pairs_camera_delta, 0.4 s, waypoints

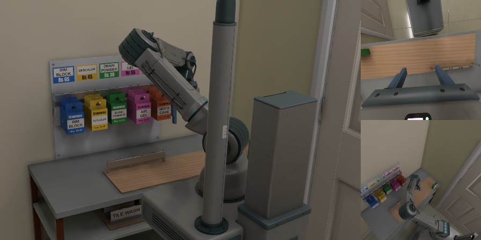R 16 -3 1793, 1 97 24, -88 12 -45, 75. Base. Camera 818, 3 -94 -34

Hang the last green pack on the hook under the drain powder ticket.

position x=+135 y=+13 z=+49 rotation rx=-2.7 ry=+1.1 rz=-1.5 | base forward=+0 left=+0 turn_left=+0.0
